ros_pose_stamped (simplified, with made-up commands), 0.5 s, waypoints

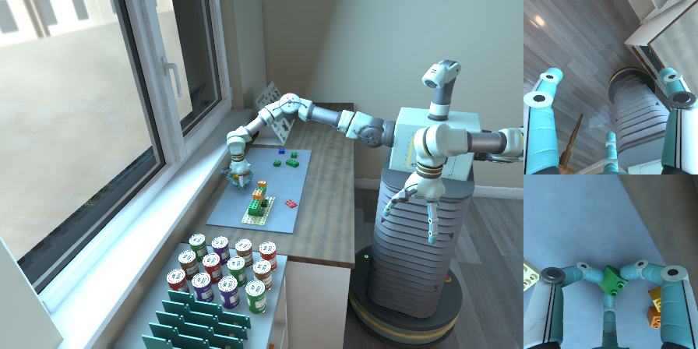R 248 -758 14, 0 0 -100, -81 -58 0, 30, tips 0 -20 132, 22 10 132, -22 10 132. L 510 -16 240, 0 0 -100, 0 -100 0, 142, tips 0 82 147, 71 -41 147, -71 -41 147. Base. Camera 1325 -52 841, -75 -41 -51, -44 89 -7
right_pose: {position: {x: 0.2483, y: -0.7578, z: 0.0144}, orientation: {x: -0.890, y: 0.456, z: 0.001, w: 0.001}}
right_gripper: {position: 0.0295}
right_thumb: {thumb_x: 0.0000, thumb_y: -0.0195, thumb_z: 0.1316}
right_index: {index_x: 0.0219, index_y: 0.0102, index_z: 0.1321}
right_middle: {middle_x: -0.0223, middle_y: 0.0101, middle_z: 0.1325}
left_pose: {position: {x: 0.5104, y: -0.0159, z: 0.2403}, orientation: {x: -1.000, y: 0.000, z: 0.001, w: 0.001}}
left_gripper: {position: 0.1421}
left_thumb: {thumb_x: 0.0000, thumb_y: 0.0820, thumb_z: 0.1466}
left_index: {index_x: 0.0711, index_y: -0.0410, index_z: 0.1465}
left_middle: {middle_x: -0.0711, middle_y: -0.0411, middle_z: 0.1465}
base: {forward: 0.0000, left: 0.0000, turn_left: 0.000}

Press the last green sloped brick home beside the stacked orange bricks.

right_pose: {position: {x: 0.2742, y: -0.7322, z: 0.0500}, orientation: {x: -0.875, y: 0.484, z: -0.003, w: 0.002}}
right_gripper: {position: 0.0145}
right_thumb: {thumb_x: 0.0000, thumb_y: -0.0128, thumb_z: 0.1276}
right_index: {index_x: 0.0081, index_y: 0.0053, index_z: 0.1243}
right_middle: {middle_x: -0.0073, middle_y: 0.0051, middle_z: 0.1244}
base: {forward: 0.0002, left: 0.0000, turn_left: 0.000}
